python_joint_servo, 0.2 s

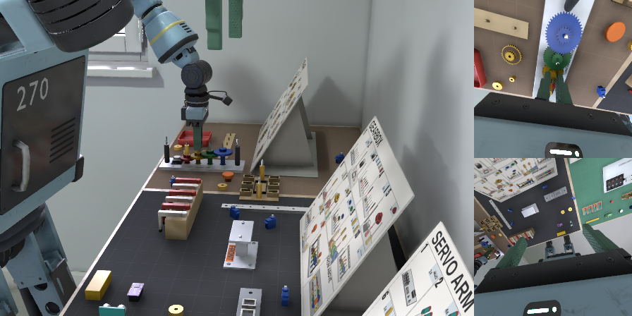R joints 115 14 -69 85 -78 114 -104, 430 -43 479, 0 0 -100, 0 -100 0, 110. L joints 44 106 -85 109 86 -39 15, 176 592 69, -1 1 -100, 14 -99 -1, 12. Torso joints 504. Base. Camera 650 -871 600, -22 91 -35, 97 24 0
right.servo_j([1.999, 0.242, -1.211, 1.482, -1.359, 1.998, -1.814])
right.gripper.move(0.110)
left.servo_j([0.775, 1.842, -1.479, 1.906, 1.504, -0.682, 0.254])
left.gripper.move(0.012)
torso.move(0.504)
base.move(0.000, 0.000, 0.000)

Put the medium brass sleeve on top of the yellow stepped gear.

left.servo_j([0.776, 1.838, -1.478, 1.898, 1.519, -0.688, 0.239])
left.gripper.move(0.027)
